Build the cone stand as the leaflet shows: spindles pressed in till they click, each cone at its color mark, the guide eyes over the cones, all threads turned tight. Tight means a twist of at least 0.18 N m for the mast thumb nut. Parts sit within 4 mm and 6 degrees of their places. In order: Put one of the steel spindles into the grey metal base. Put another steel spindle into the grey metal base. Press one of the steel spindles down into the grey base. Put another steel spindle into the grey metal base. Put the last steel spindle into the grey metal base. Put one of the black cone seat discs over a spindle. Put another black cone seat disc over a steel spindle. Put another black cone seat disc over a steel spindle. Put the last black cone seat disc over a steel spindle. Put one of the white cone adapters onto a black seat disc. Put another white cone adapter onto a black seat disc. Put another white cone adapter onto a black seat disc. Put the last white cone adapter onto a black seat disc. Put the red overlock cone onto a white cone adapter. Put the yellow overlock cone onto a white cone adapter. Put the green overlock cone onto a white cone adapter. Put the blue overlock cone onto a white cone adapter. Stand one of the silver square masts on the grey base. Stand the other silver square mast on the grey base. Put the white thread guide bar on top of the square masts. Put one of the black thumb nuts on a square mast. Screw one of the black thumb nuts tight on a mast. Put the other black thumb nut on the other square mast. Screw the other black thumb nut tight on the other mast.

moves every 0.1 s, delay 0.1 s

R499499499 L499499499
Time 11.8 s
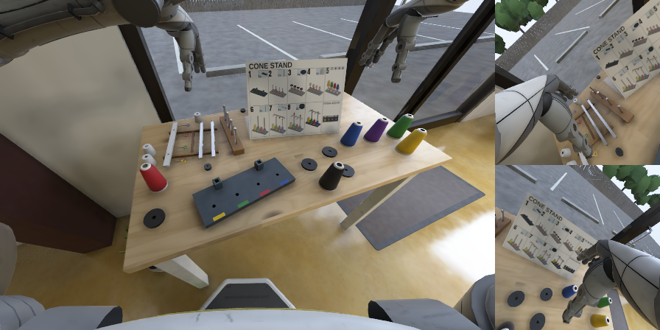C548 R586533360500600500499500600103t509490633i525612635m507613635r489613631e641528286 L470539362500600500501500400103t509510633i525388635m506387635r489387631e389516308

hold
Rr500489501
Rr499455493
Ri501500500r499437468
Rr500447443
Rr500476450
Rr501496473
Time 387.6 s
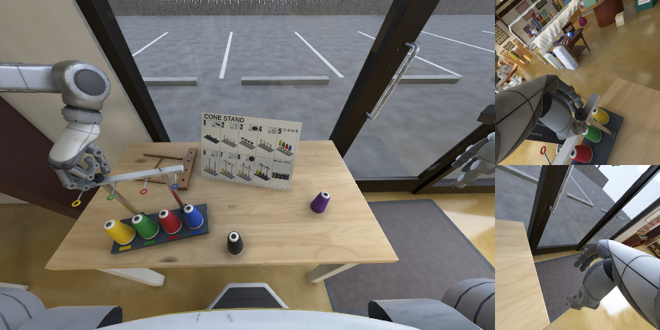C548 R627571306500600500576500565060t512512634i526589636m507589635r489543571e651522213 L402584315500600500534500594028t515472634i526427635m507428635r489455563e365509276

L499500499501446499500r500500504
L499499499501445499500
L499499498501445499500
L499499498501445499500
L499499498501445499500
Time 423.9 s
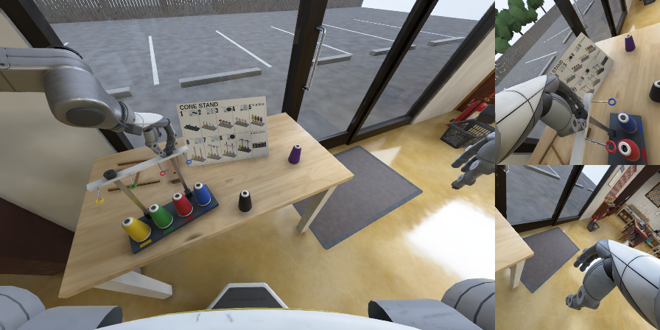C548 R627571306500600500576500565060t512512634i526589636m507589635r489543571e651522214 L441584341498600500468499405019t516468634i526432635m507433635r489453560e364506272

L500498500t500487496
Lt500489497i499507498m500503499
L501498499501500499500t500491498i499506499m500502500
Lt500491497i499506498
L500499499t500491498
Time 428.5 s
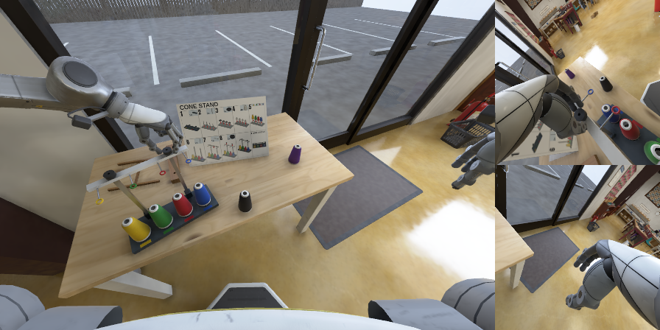C548 R627571306500600500576500565060t512512634i526589636m507589635r489543571e651522214 L441584341500600500405500470028t515472634i526428636m507427635r489456571e365506274

L500500499500501500500t500500499i499502500m500505500
Lm500505500
L499499499500502500500t500498500i499504499m500501500
L499499499500503500500t501491499i500506499m500501499r500500499
L500499499500505500500t502485497i500507498m500503498r500500497
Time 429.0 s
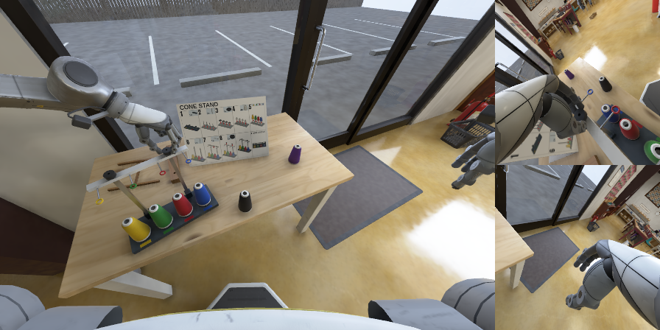C548 R627571306500600500576500565060t512512634i526589636m507589635r489543571e651522214 L441584341500600500404500472022t515471634i525432636m507433636r489456571e365506274

L500499499500508500500t502484496i499508498m500505498
L499499499501512500500t501485496i498509497m499506498r500500497
L499499499500522500500t501485496i498510497r500500497
L500500499500537501500t501485496r500500497
L500500499500548501500t501484496r500500497
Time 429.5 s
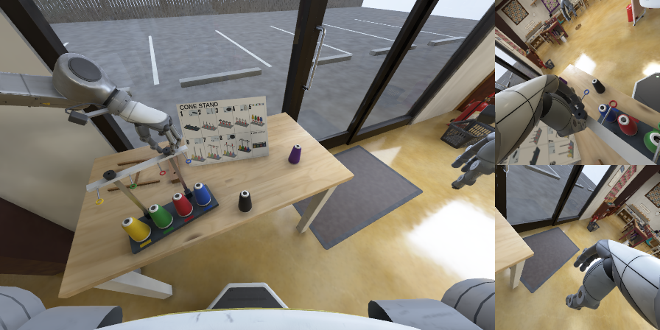C548 R627571306500600500576500565060t512512634i526589636m507589635r489543571e651522214 L441584341500600501401500488019t515468634i526433636m507433635r489456568e366508278

L500499499499552500500t501484496r500499497
L501499499499553501500t501484496r500499497
L501500499500553501500t501484496r500499497
L500499499500553501500t501484496e535499537
L500499499500552502500t501484496r500499498
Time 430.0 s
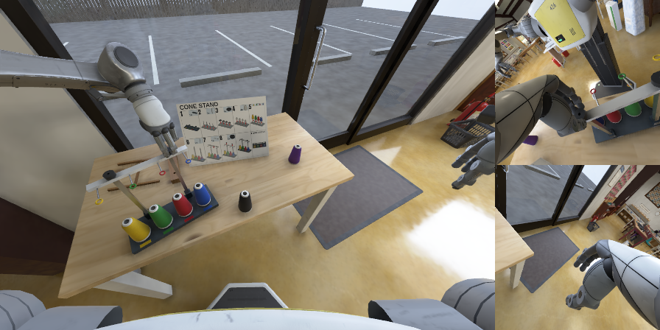C548 R627571306500600499576500565060t512512634i526589636m507589635r489543571e651522213 L441584341501600501437500578019t515468635i526433636m506433635r489455562e378512297

L500500499500552502500t501484496
L500499499500553502500t501484495r500498499
L499499499500553502500t501484495e529491517
L499499499500552502500t501484495e526485511
L500499498501553502500t500484496e524478505
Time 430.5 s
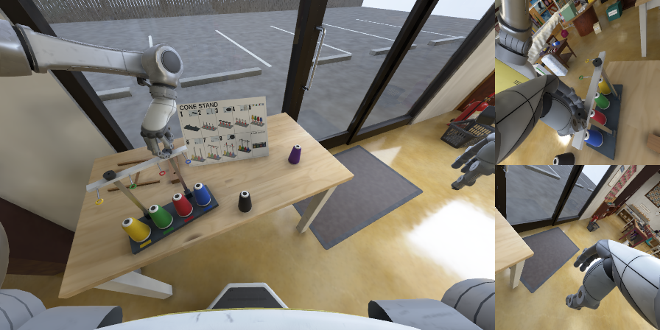C548 R627572306500600499576500565060t512512634i526589636m507589635r489543571e651522213 L441584341501600501530499595018t515468635i526433636m506433635r489453560e393510309

L499499498501553502500t500485496i498511497
L499499499500552501500t500485496e510483497
L499499500500552501500t500484495
L499499500501553501500t500484495
L499499499501553501500t500484495
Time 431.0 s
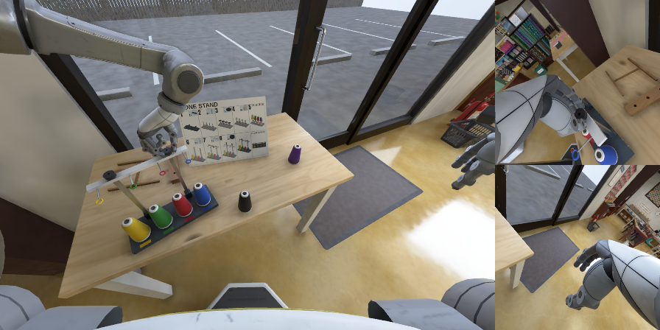C548 R626572306500600500576500565060t512512634i526589636m507589635r489543571e651522213 L441584341500600500596500528019t515468635i526433636m506433635r489453560e399500309

L499499499501553500500t500485496e482489480
L499499499501552500500t500485496
L499499499501552500500t500485496e465503472
L499499499500552500500t500484496
L499499499500552500500t500484496
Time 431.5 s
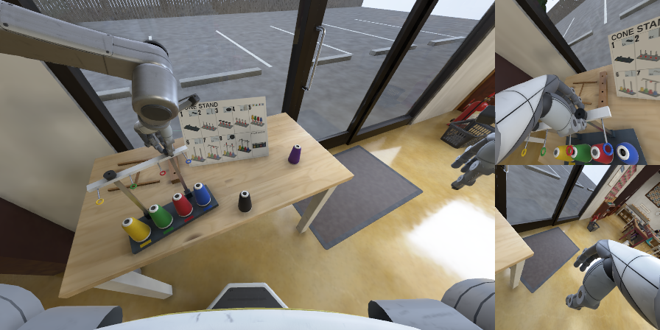C548 R627572306500600500576500565060t512512634i526589636m507589635r489543571e651522214 L441584341500600500582500443019t515468635i526433636m506433635r489453560e387497297

L499499499501552499500t499484496
L499499498501552499500t499484495e462514454
L499499498500550499500t499484495
L499499499500545498500t499484495
L498499500501535498500t499484496
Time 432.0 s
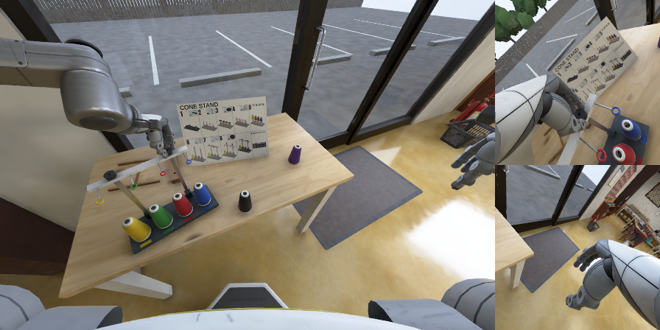C548 R627571306500600500576500565060t512512634i526589636m507589635r489543571e651522214 L441584341498600499488499401019t515468635i526433636m506434635r489453560e367504276

L498499500501524498500t499484496
L499499500500512498500t499484496
L500499499t499484495m501505498
Lt499484495
Lt499484495
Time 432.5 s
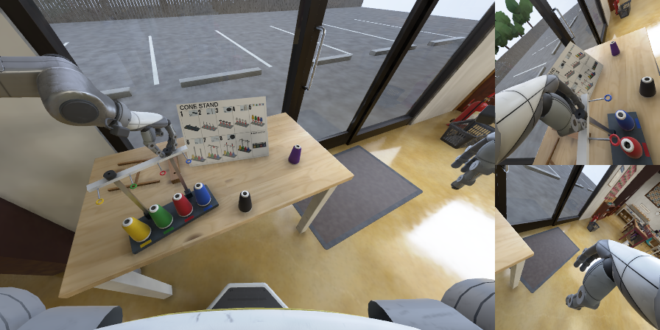C548 R627571306500600500576500565060t512512634i526589636m507589635r489543571e651522214 L441584341499600500452500412019t515468635i526433636m506434635r489453560e362508270

Lt499484495
L500499499500499500500t499490497i499507498m500503499
L500499499500496500500t500498500i500502500m500501500
L500499499500493500500t500501500i500499500m500499500
L500499499500489500500
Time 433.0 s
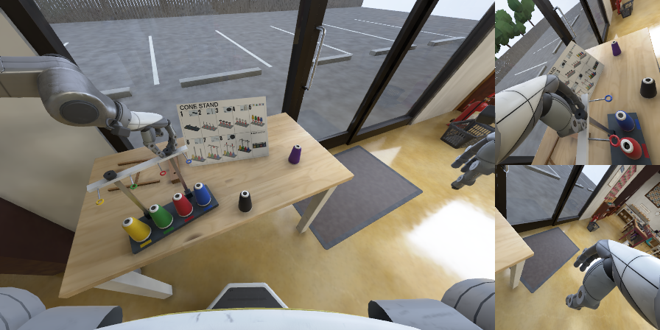C548 R627571306500600500576500565060t512512634i526589636m507589635r489543571e651522214 L441584341500600500453500412019t515469634i526433636m507433635r489453560e362508270

L500500498500481500500i500499500m500499500e508490509
L500500498500468500500t500500499i500498500m500499500
L500499499500457500500t500503500i499496500m500496500
L501499500500451501500t499505500i499492499m500494500r500502504e533482541
L501499500500448501500t500503500i500495499r500503507
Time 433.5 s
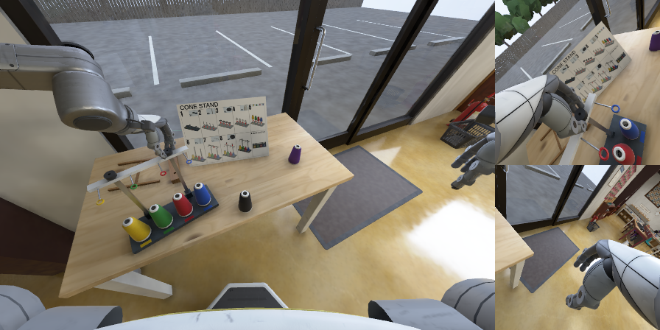C548 R627571306500600500576500565060t512512634i526589636m507589635r489543571e652522214 L441585341501600500501500400025t515472634i526430637m507431636r489453560e368503277

L501499500500447502500t500499500i500498499r500503507
L500499499500447502500i500501500m499500500r500501506e546490546
L499499498500447501500r500501504
L499499498500447501500i500501500r500500503
L499500499499447501500e532507529
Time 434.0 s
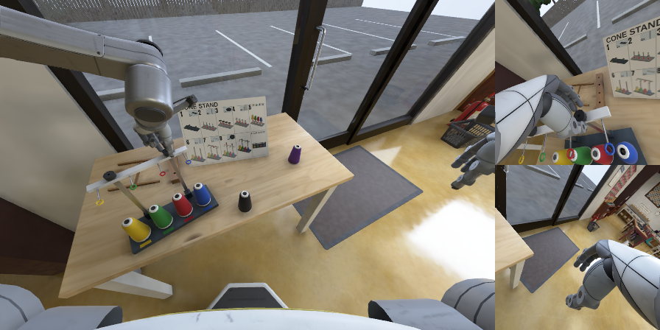C548 R627572306500600500576500565060t512512634i526589636m507589635r489543571e651522214 L441584341501600501584499445030t515473635i526426636m507426636r489456570e388498299

L499501499499448501500
L500500498499448500500e521505517
L499500498499447500500e517502512
L499500499499447499500
L499500499499447499500e498513506
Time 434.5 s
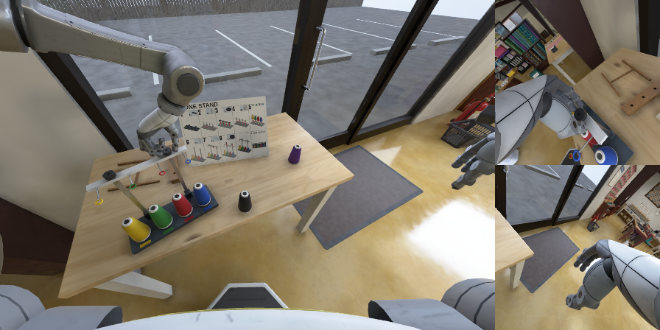C548 R626572306500600500576500565060t512512634i526589636m507589635r489543571e651522213 L441584341500600501595500531030t515472635i526426635m506426636r489456571e400500309

L498500499499448499500
L499500499500448499500
L499500499500447499500e481511493
L499499499500447499500
L499500499500447498500
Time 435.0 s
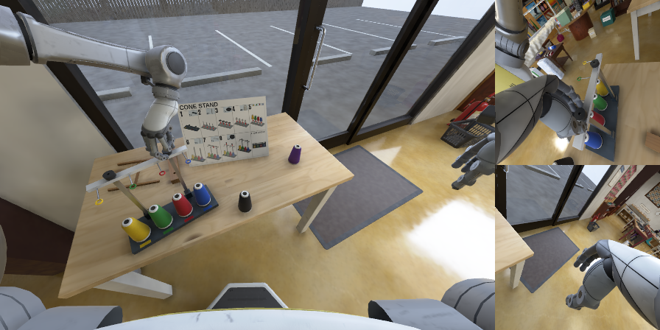C548 R627571306500600500576500565060t512512634i526589636m507589635r489543571e651522213 L441584341499600501516500599030t515472635i526426635m506426636r489456571e395506309

L498500499501447498500
L498500498501447498500
L498499498501447498500
L499499499501447498500
L499498499501447498500
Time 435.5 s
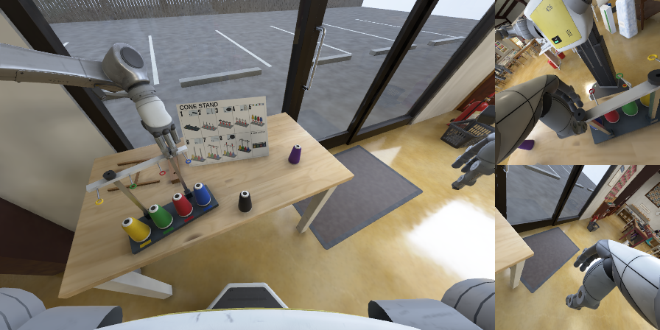C548 R627571306500600500576500565060t512512634i526589636m507589635r489543571e651522213 L441585341498600500426498567030t515472635i526426635m506426636r489456571e378509295

L499498499501447498500e475495460
L499499499501449498500
L500499499501460498500e484499471
L500498499501472498500e488504481
L499499500501485499500
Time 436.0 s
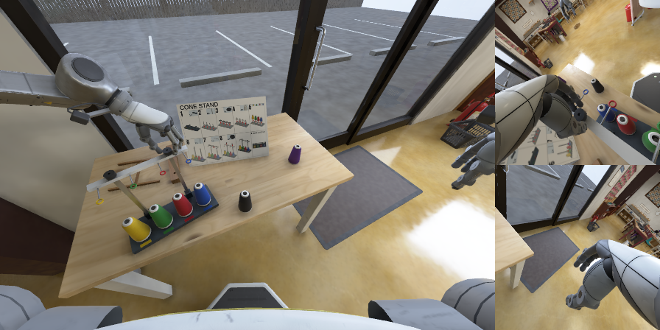C548 R627571306500600500576500565060t512512634i526589636m507589635r489543571e651522214 L441584341499600500402499483030t515472635i526426635m506426636r489456571e366506277

hold
L500499499
hold
hold
hold
Lt501496500i500504500m500504500
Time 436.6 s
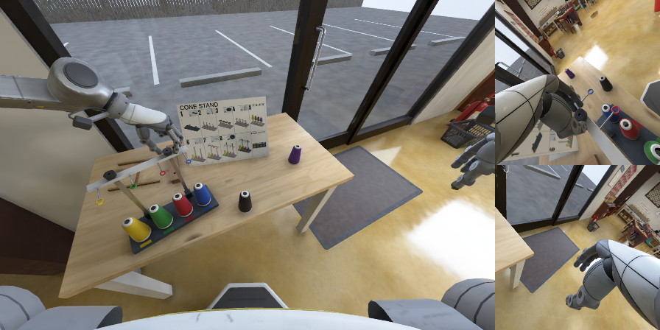C548 R627572306500600500576500565060t512512634i526589636m507589635r489543571e651522214 L441584341500600500405500470030t515472635i526426635m506426636r489456571e364507274

Lt501494500i500505500m500505500
Li500505500m500506500
L500500499500501500500t500500499i500505500m500506500
L500500499500502500500i500501500m500506500
L500500499500503500500t500498499i500501499m500501499
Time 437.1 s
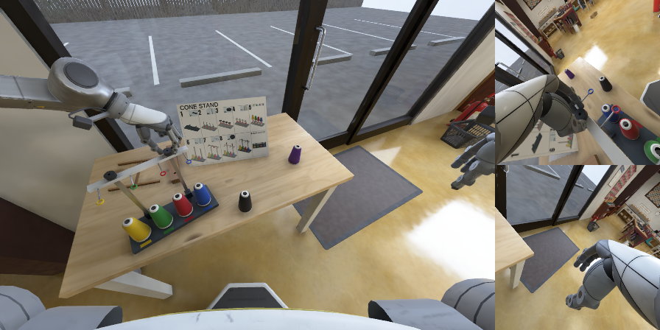C548 R627572306500600500576500565060t512512634i526589636m507589635r489543571e651522214 L441585341500600500404500471021t515470634i526432636m506434636r489456571e365507274

L499499499500504500500t501491499i499503499m500501499r500500499
L499499499500506499500t502485497i499506498m500503498r500500497
L500499499501511499500t501487497
L500500499500517500500t501489497r500500497
L500500499500530501500t501489497r500500497
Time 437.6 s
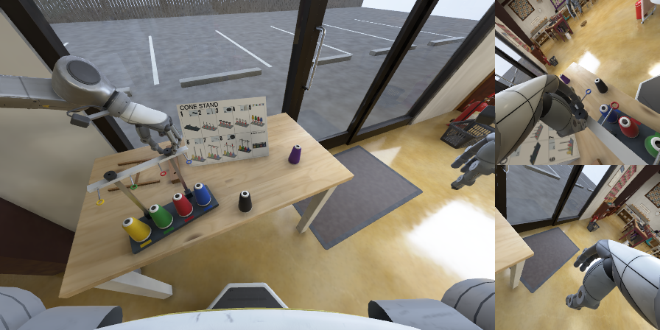C548 R627572306500600500576500565060t512512634i526589636m507589635r489543571e652522214 L441585341501600501401501485019t516468634i526432635m506434635r489456568e365509276

L500500499500543501500t501489497i499507498m500505498r500500497
L500500499500550500500t501487497i499508498r500500497
L500500499500551500500t501486496m500506497r500499497e528504541
L500499499500551501500t501486496i499509498r500499497
L501499499500551502500t501486496r500499497
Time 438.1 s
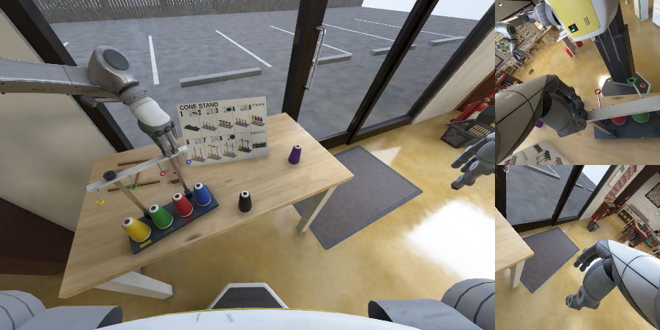C548 R627572306500600500576500565060t512512634i526589636m507589635r489543571e651522213 L441584341501600501422500563018t516468634i526432635m507434635r489456563e373512292

L501500499500551502500t501486496r500499498
L500500499500551502500t501486496r500499498e534498530
L499499499500551502500t501486496m500505498r500499499
L500499499500551502500t501486496
L500500499500551502500t501486496e526491515
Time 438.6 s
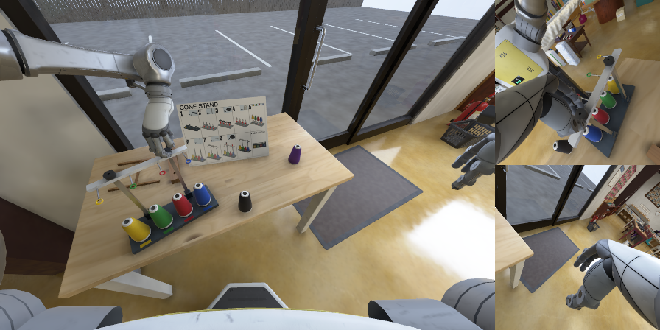C548 R627572306500600500576500565060t512512634i526589636m507589635r489543571e651522213 L441584341501600501507499600018t516468634i526432636m507434635r489454560e389512307

L499499499501552501500t501486496i498509497e525482509
L499499499501552501500t501486496e522477503
L499499499501551501500t501486496
L499499500501551501500t501486496
L499499500501551501500t501486496e502485493
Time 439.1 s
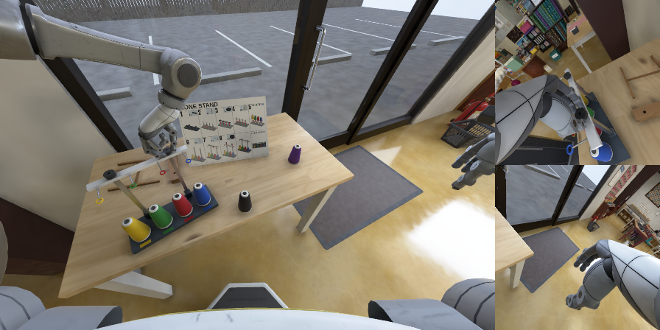C548 R627572306500600500576500565060t512512634i526589636m507589635r489543571e651522213 L441584341501600500586499551018t516467634i526432636m507434635r489454560e399504310

L499499499501551501500t501486496
L499499499501551501500t501486496
L499499499501551500500t501486496
L499499499501551500500t501486496
L499499499501551500500t501486496
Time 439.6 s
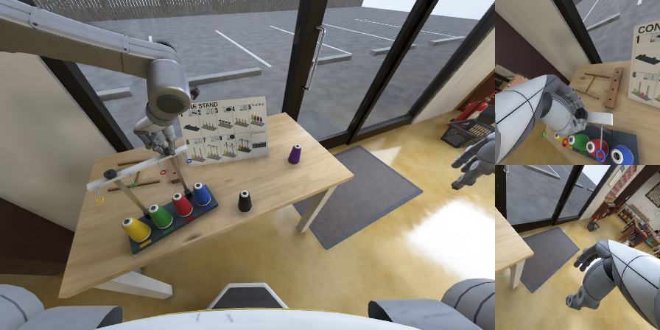C548 R626572306500600500576500565060t512512634i526589636m507589635r489543571e651522214 L441585341500600499591500458018t516468634i526432635m507434635r489454560e393498303

L500499499501551499500t501486496
L500499499501551499500t501486496
L499499499501551499500t501486496
L499499498501551499500t501486496e463513455
L498499498501548499500t501486496
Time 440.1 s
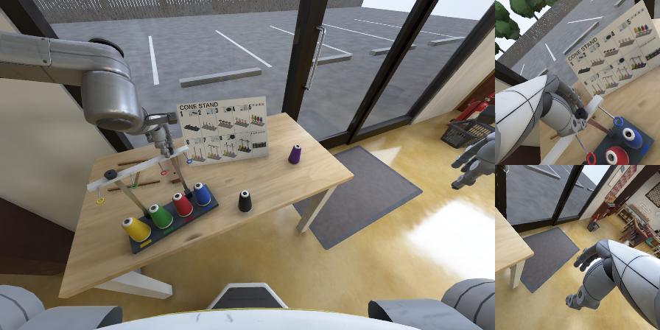C548 R627571306500600500576500565060t512512634i526589636m507589635r489543571e651522214 L441585341499600500527500404018t516468634i526432635m507434635r489454560e374501285

L499499499501539499500t501486496
L499499500500527498500t501486496
L500499500500514498500t501486496
Lt501486496
L500499499t501486496
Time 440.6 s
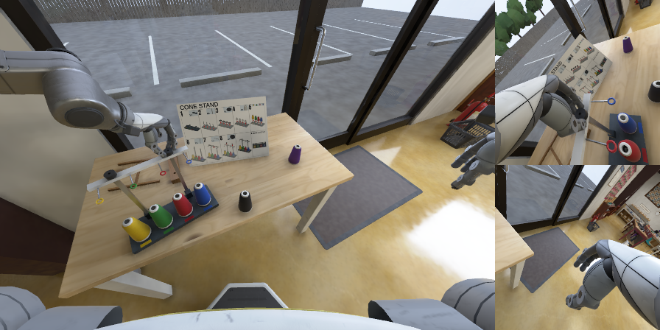C548 R627571306500600500576500565060t512512634i526589636m507589635r489543571e652522214 L441585341499600501465500406018t516468634i526432635m507434635r489454560e364507272

L500499499500500499500t501486496
Lt501486496
Lt501486496
Lt501489497i499507498m500504499
L500499499500497500500t500496499i500502499m500501499
L500499499500493500500t500501500i500499500m500499500
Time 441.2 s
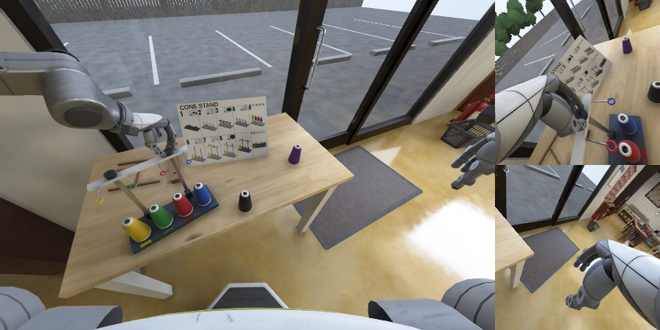C548 R627571306500600500576500565060t512512634i526589636m507589635r489543571e651522214 L441585341500600500465500406018t516468634i526432635m507434635r489454560e363507271

L500499499500489500500
L500500498500484500500i500499500m500499500
L500500498500470500500t500500499i500499500m500499500e518487522
L500499499500456500500t500502500i500497500m500497500
L501499500500450501500t499504500i500496500m500496500
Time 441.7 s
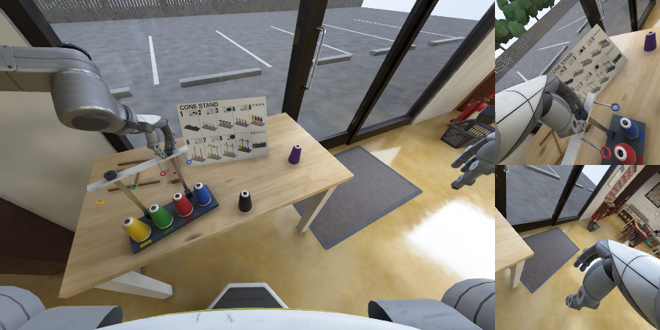C548 R627571306500600500576500565060t512512634i526589636m507589635r489543571e652522214 L441585341501600500494500400023t515470634i526430635m507432635r489454560e367504276

L501499500500448501500e543487548
L500499500500448501500t500501500m500497500r500501503
L500499499500448501500t500499500m500498500r500501506
L499500498499449501500m500498500r500503507e539498535
L499500498499449501500r500501506
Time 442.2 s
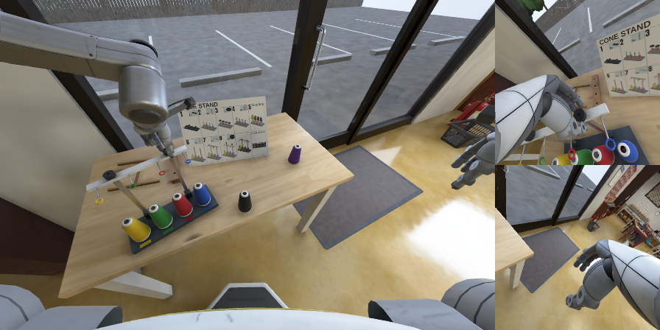C548 R627572306500600499576500565060t512512634i526589636m507589635r489543571e651522214 L441585341502600501579499438030t515473634i526426635m507427635r489455563e386499298

L499499499499449501500r500501505
L499499499499449501500e524505520
L498500499499448500500e521501514
L499500499499448500500r500500501
L499500499499449500500
